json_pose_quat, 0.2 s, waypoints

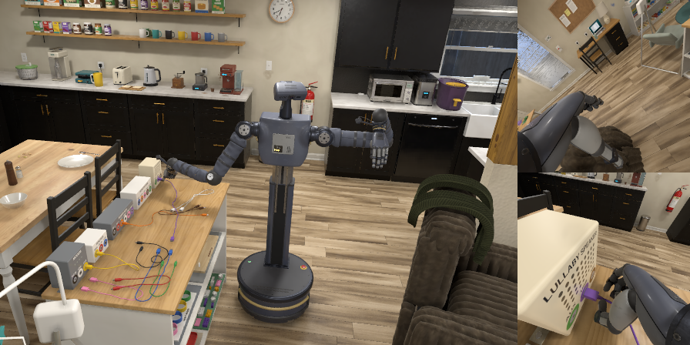R -48 -778 37, 3 -48 -88, -100 2 -4, 8, tips 17 31 106, 18 64 108, 7 43 74, -10 41 66, -21 40 59. L 410 452 472, 0 0 -100, -100 0 0, 96, tips 15 12 123, 21 -106 124, 4 -106 125, -13 -107 122, -28 -104 102. Base. Camera 2229 90 1198, -90 -10 -42, -12 99 4
{"right": {"position": [-0.048, -0.778, 0.037], "rotation": [0.161, 0.673, -0.697, 0.186], "gripper": 0.008, "thumb": [0.017, 0.031, 0.106], "index": [0.018, 0.064, 0.108], "middle": [0.007, 0.043, 0.074], "ring": [-0.010, 0.041, 0.066], "little": [-0.021, 0.040, 0.059]}, "left": {"position": [0.410, 0.452, 0.472], "rotation": [0.000, 0.707, -0.707, 0.000], "gripper": 0.096, "thumb": [0.015, 0.012, 0.123], "index": [0.021, -0.106, 0.124], "middle": [0.004, -0.106, 0.125], "ring": [-0.013, -0.107, 0.122], "little": [-0.028, -0.104, 0.102]}, "base": [0.000, 0.000, 0.000]}

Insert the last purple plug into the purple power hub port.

{"right": {"position": [-0.047, -0.769, 0.050], "rotation": [0.162, 0.672, -0.699, 0.185], "gripper": 0.007, "thumb": [0.017, 0.030, 0.106], "index": [0.017, 0.064, 0.108], "ring": [-0.010, 0.041, 0.065], "little": [-0.022, 0.040, 0.059]}, "base": [0.000, 0.000, 0.001]}
